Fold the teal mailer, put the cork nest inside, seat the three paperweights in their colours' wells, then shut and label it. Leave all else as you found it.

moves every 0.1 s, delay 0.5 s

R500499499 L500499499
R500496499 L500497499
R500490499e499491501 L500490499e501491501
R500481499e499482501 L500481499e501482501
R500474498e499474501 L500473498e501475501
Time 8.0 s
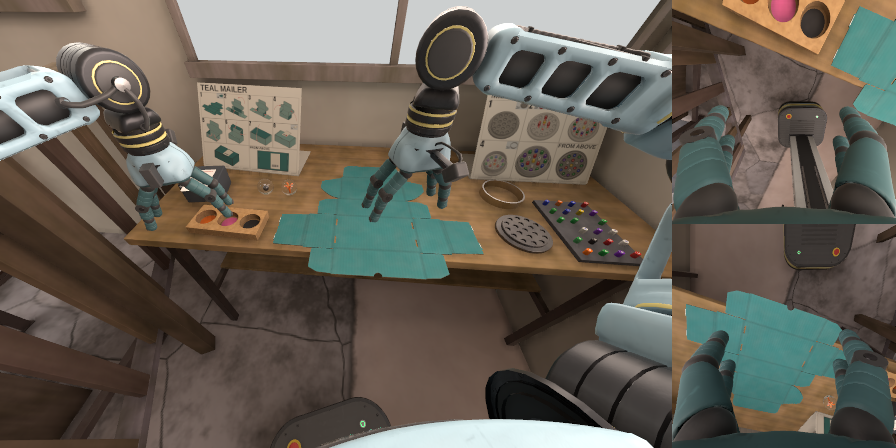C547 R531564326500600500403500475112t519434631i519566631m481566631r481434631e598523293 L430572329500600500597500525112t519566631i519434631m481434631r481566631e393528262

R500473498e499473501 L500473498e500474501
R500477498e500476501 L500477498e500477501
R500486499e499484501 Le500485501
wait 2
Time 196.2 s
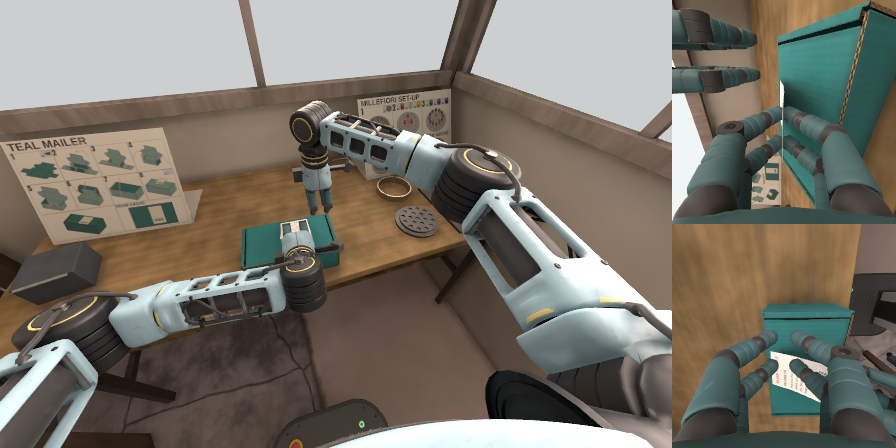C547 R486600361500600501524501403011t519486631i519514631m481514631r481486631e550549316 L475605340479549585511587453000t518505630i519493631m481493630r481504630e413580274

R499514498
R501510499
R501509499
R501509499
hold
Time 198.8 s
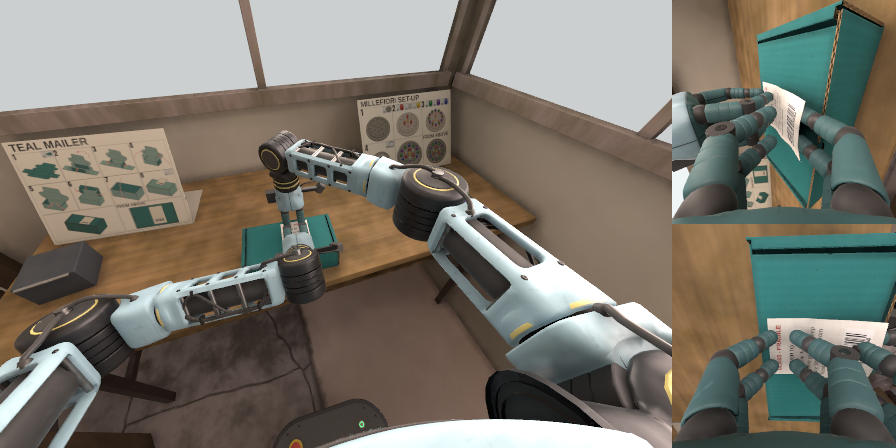C547 R470612359499600504524504403011t519486631i519513631m481514631r481486631e534555314 L475609339481558579514581443019t518520631i519485631m481484630r481519631e413581274

L503498492t500501501i500497502m500499501r500501501
Ri500502501 L503498492t501502501i500497502m500497502r500502501
Lt501500500m500499501r500500501
L502498493m500498501
Rr500498501 L503498492i500499501r500500499
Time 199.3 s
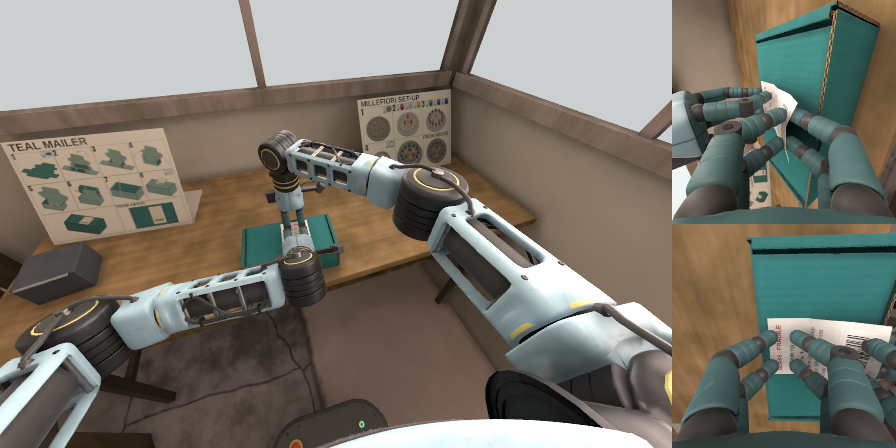C547 R471611358499600503524503403011t519486631i519514631m481514631r481487631e535555313 L476609338481558579514581443000t518511629i519495627m481494628r481508629e413581274

Lt500499500m500499501r500500499
L503498492i500499501m500499501
Lm500499501e500498503
Re498501500 L503498492
L503498492
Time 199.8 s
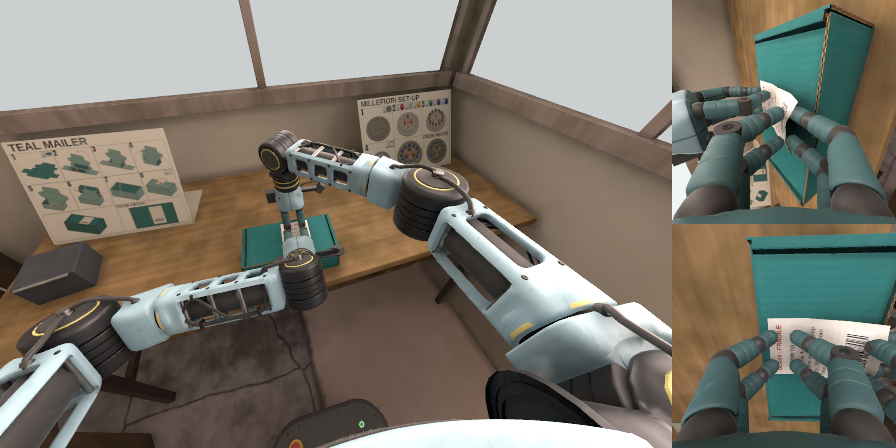C547 R471611358499600503524504403011t519486631i519514631m481514631r481487631e535555314 L476609337481558579514581443004t519512631i519492629m481492629r481510631e413582274

Rr500497501 L503498492
L501498495t500504500i500493501m500494501r500506501
Rm500502502 L500500498r500506501
Ri500503502
Rm500503502 L500500498m500497500
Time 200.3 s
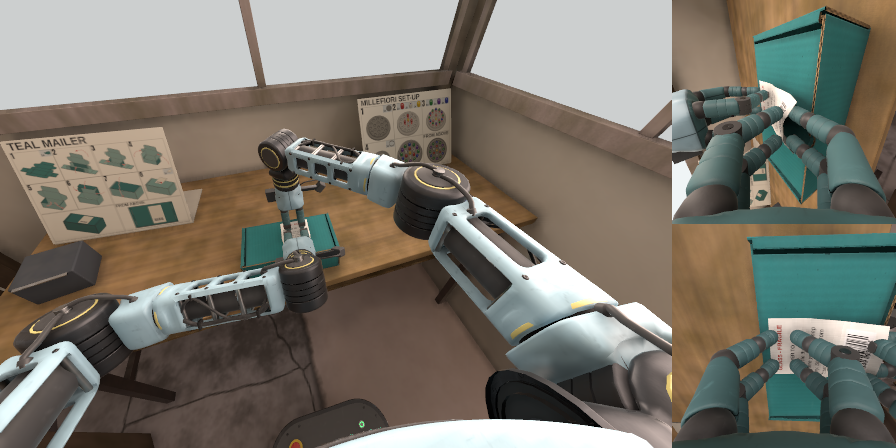C547 R471611358499600503524503403011t519486631i519514631m481514631r481487631e535554314 L476608335481558579514581443004t518512631i519491630m481490631r481510631e413580274

L501500498
L501500497
Ri500504501 L501501496
Rm500504501 L502501494500501500500
L503500488500506500500
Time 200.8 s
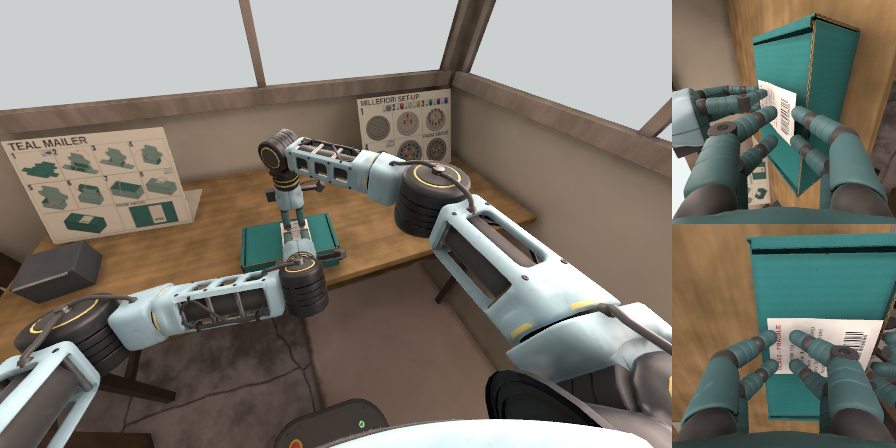C546 R470611359499600504524504403011t519486631i519513631m481513631r481486631e534553314 L477607334481558579514581443014t518515631i519485631m481485632r481515631e413581275

L503499484500510500500
L502499486500509500500
Rt499499501
Ri500504502 L501501498499502500500
hold
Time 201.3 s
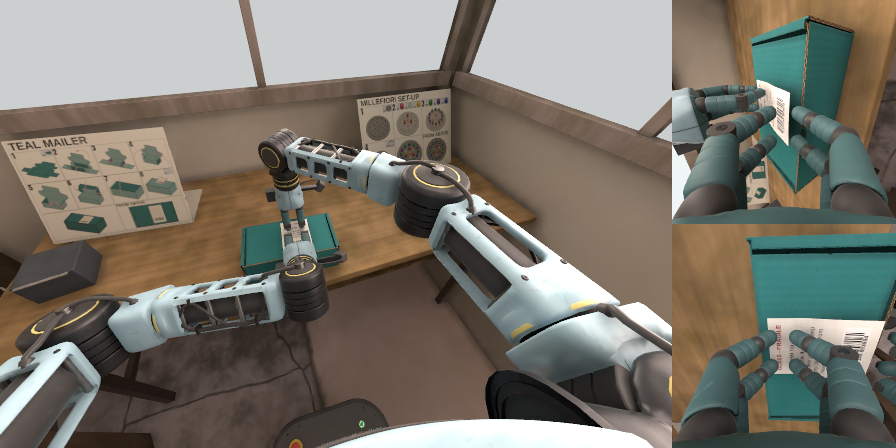C546 R470611359499600503524504403011t519486631i519513631m481513631r481486631e534553314 L477607332482558579514581443015t518516631i519484631m481484631r481516631e413581275

R501508500 L500500501
hold
R501504499 L497499500498503500500
R501498499 L493498497495508500500
R503494490 L489496495492512500500
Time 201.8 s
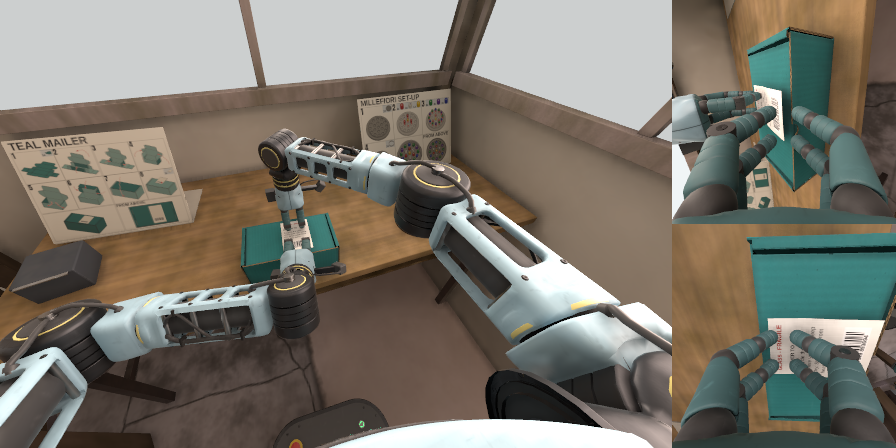C546 R470611359499600504524504403011t518486631i519514631m481514631r481486631e534553314 L478607328489559580508581442015t518516631i519484631m481484631r481516631e409581273

R507493474t500499501i500504501m500503501 L486494493491515500500e469484485
R509497467t501500500i500501500m500499500r500501500 L486494491490516500500
R509504474t501501499i500498499m500498499 L487493491490516499500
R505508486r500502499 L487494491489516499500
R502507495i500497499m500498499 L486494493489516499500
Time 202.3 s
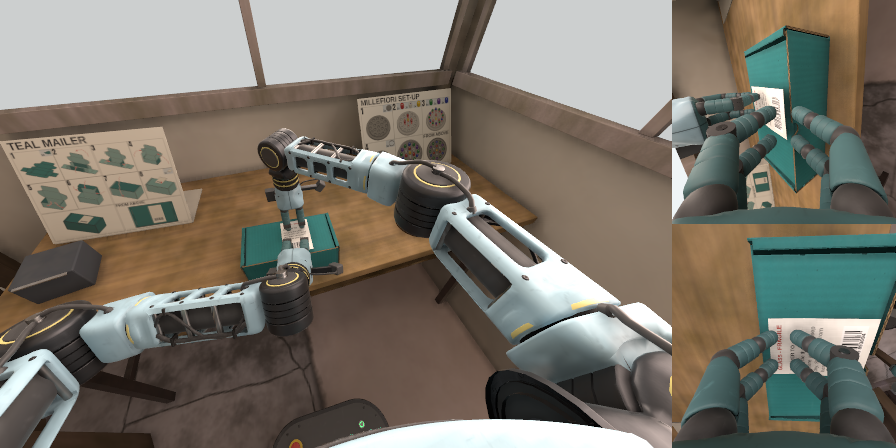C547 R471610358499600503524504403013t518486632i519515632m481515632r481485632e534553314 L477606327493562578505579439015t518516631i519484631m481484631r481516631e407580271

L488496495491513499500
hold
L498499498
R501502500
Ri500499500
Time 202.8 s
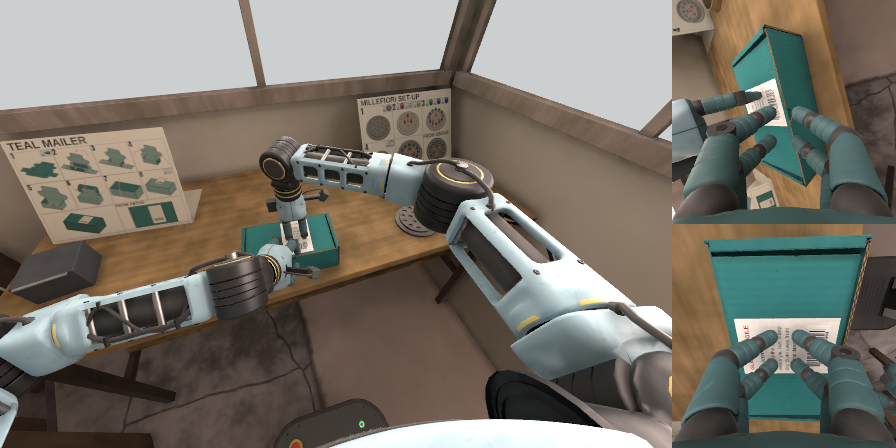C547 R473611349499600504524504403013t519486631i519515632m481515631r481486631e543553316 L472604323511572568489569428015t518516631i519484631m481484631r481516631e394574264

hold
L500500500
hold
hold
L501500500
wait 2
Rt500486500i500512499m500513500r500488500 L485496498493500501500t500512500i500488500m500489500r500511500
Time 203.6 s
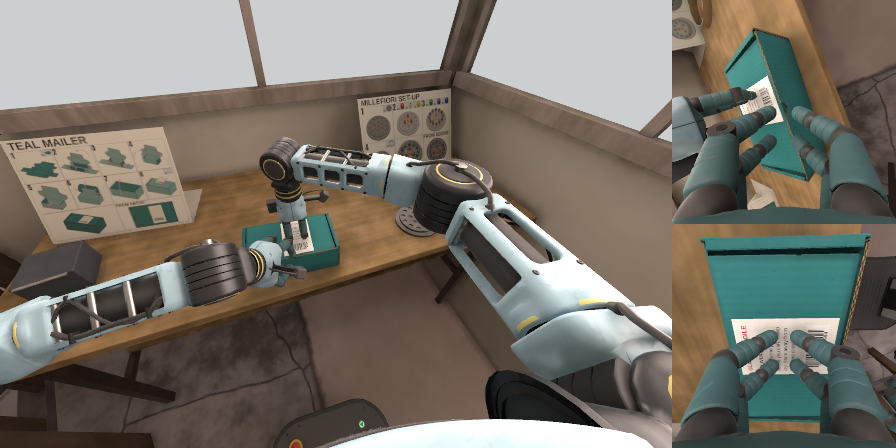C547 R473611349499600503524503403012t519486631i519514631m481514631r481486631e543553316 L469604322517576562483564425015t518516631i519484631m481484631r481516631e389571260

R501501500t500475500i500528499m500529499r500476500 L469491496487500502500t500524500i500477500m500477500r500523500
Rt500461498i500543497m500544497r500463499 L457487494482500503500t500525500i500474500m500475500r500526500
Rt499460495i500532498m500542495r500463498 L454486493480500503500
Rt499471494i500514499m500522497r500469496 L454485493479500503500i500490499
Rt500497500i500500501m500501501r500479496 L454485493479500503500e489481489
Rt500510503m500491502r500500501 L454485492479500503500e492482492
Rt501513504m500491502r500509502 L457486492480500502500e494485494
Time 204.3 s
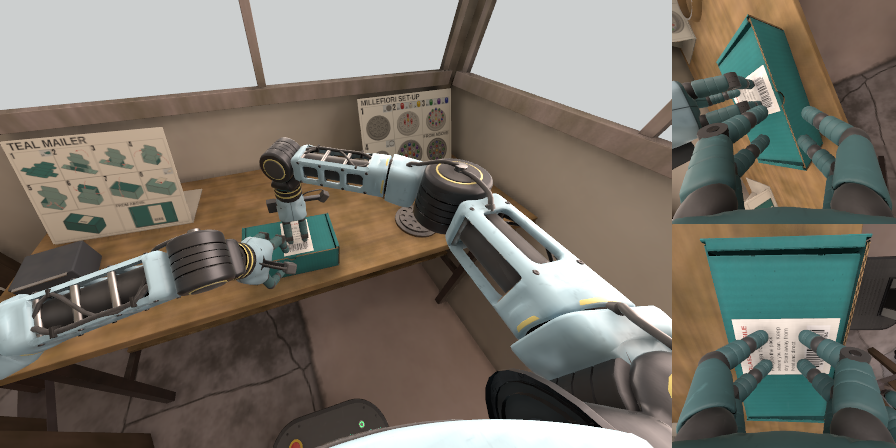C547 R473611349499600503524504403042t519471631i519529631m481529631r481474631e543553316 L463602322516582555482557420044t518531632i519471632m481471632r481529632e387569259

R501500499m500494501r500512502 L469490494485500502500
Rm500497501r500508501
Rr500504501
hold
Ri500499500
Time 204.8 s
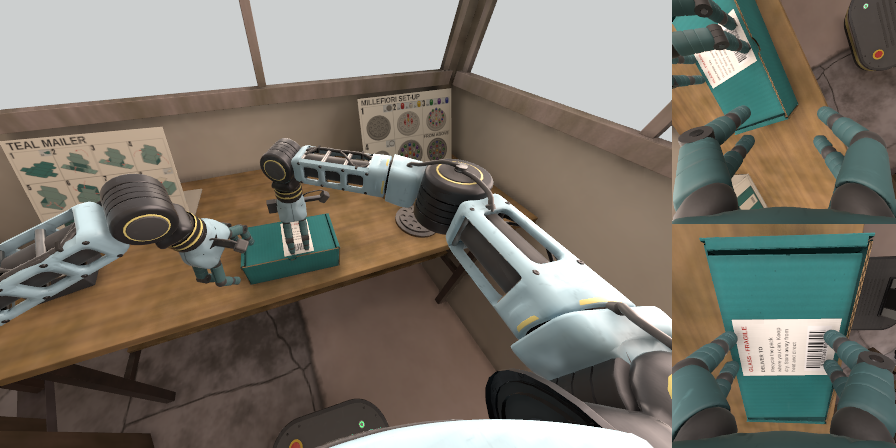C547 R473611349499600503524503403086t518447630i519549631m481552630r481441629e544554315 L443597318512595529480531407069t518543631i519457631m481458631r481543631e382561252

hold
Rr500501500
hold
hold
R501501499m500499500r500502500
hold
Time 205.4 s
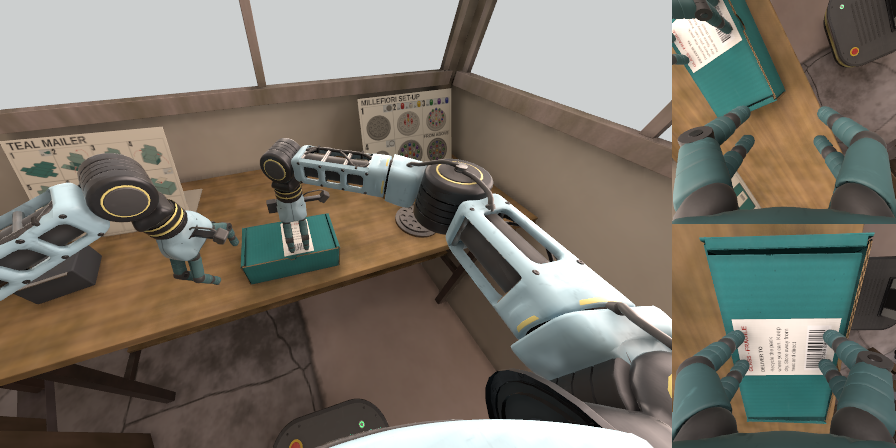C547 R473611349499600503524504403081t519451631i519548631m481548631r481451631e544554316 L437595317511598519480521404069t518543631i519457631m481458631r481543631e381559252

hold
Rt499501500
R501499499
R501487499
R504472499t500501501
R517461495r500500501
R534459491t501500500r500499500
R550466491
R560474493
R565484496e558495495
R566489498e559496490
R567493498e557496486
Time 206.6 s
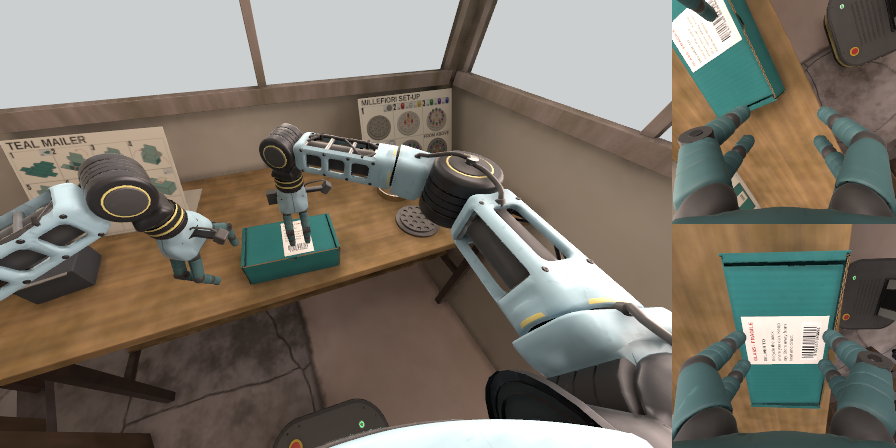C547 R476602348499600504524504403079t518453632i519548631m481548631r481453631e546551316 L437595317511598519480521404069t518543631i519457631m481458631r481543631e381559252

R563494498
R545496499
R524498499
hold
L499500499
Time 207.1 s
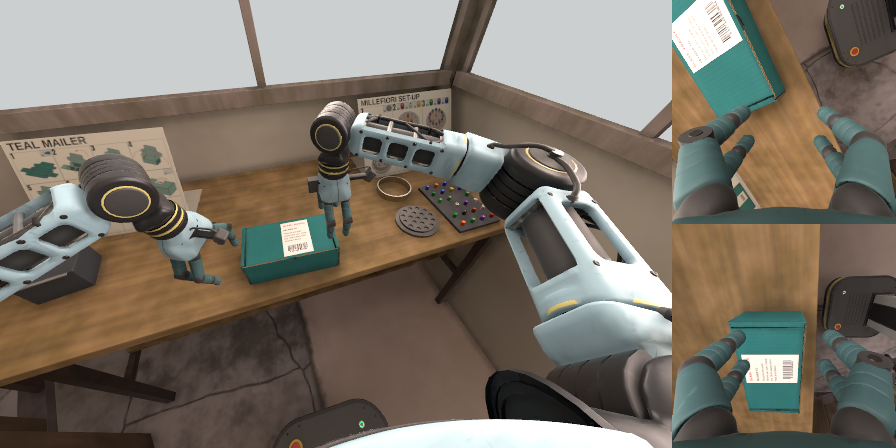C547 R501594346498600504524505403080t519452631i519548631m481548631r481452631e569547315 L437595317511598519480521404069t518543631i519457631m481458631r481543631e381559252

hold
hold
hold
hold
L501499498
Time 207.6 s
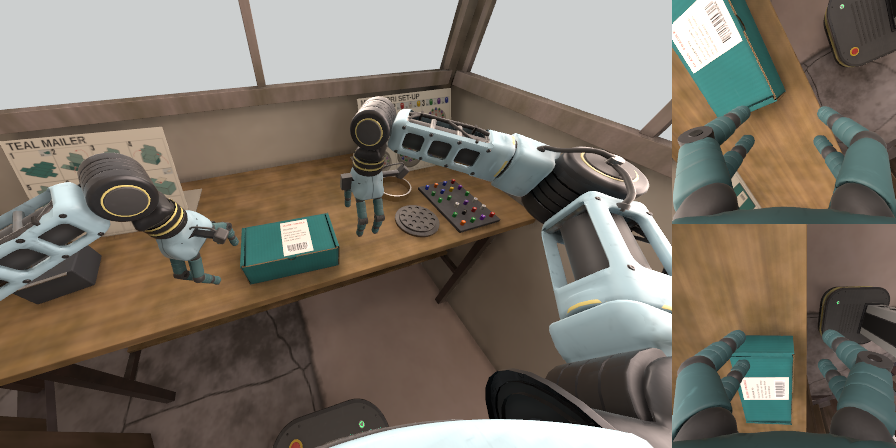C547 R515592346499600504524504403080t519452631i519548631m481548631r481452631e583546310 L437595317511598519480521404069t518543631i519457631m481458631r481543631e381559252

hold
hold
hold
hold
hold
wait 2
